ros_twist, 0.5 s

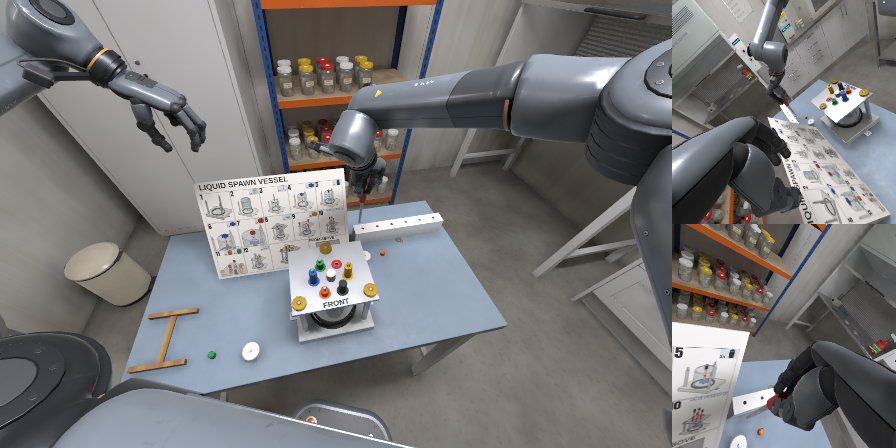R 622 31 263, 0 0 -100, 92 -39 0, 7, tips 17 33 123, 24 56 125, 6 58 125, -14 43 57. L 523 421 411, 0 0 -100, -34 94 0, 40, tips 16 -18 123, 26 -75 125, 6 -75 125, -13 -40 67. Base. Head 10 48. Camera 128 14 671, 66 12 -74, 18 -98 0

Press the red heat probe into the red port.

right_twist: {linear: {x: -0.217, y: 0.047, z: 0.150}, angular: {x: -0.01, y: 0.00, z: -0.02}}
right_gripper: {position: 0.000}
right_thumb: {thumb_x: 0.002, thumb_y: 0.010, thumb_z: -0.009}
right_index: {index_x: 0.000, index_y: -0.006, index_z: -0.003}
right_middle: {middle_x: 0.000, middle_y: -0.004, middle_z: -0.003}
right_ring: {ring_x: 0.000, ring_y: 0.000, ring_z: 0.000}
left_twist: {linear: {x: 0.000, y: 0.000, z: 0.000}, angular: {x: 0.00, y: 0.00, z: 0.00}}
left_gripper: {position: 0.040}
left_thumb: {thumb_x: 0.000, thumb_y: 0.000, thumb_z: 0.000}
left_index: {index_x: 0.000, index_y: 0.000, index_z: 0.000}
left_middle: {middle_x: 0.000, middle_y: 0.000, middle_z: 0.000}
left_ring: {ring_x: 0.000, ring_y: 0.000, ring_z: 0.000}
cmd_vel: {linear: {x: 0.000, y: 0.000}, angular: {z: 0.000}}
head: {pan: 0.00, tilt: 0.00}
